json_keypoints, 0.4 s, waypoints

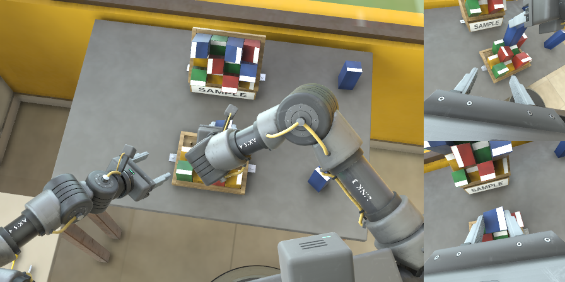R 554 15 159, 59 -23 -77, -36 -93 0, 43. L 487 210 165, 39 -60 -70, -84 -54 0, 70. Base. Camera 60 156 1366, 36 -8 -93, -23 -97 0
{"right": {"points": [482.8, 42.4, 252.0, 565.3, 44.0, 159.3, 542.3, -14.7, 159.3]}, "left": {"points": [440.2, 282.3, 249.1, 449.0, 185.6, 165.5, 524.6, 234.4, 165.4]}, "base": [0.0, 0.0, 0.000]}

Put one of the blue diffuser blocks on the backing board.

{"right": {"points": [482.1, 41.8, 241.1, 561.6, 35.5, 148.5, 544.8, -7.3, 148.4]}, "left": {"points": [439.8, 282.1, 249.4, 448.6, 185.4, 165.8, 524.1, 234.3, 165.7]}}
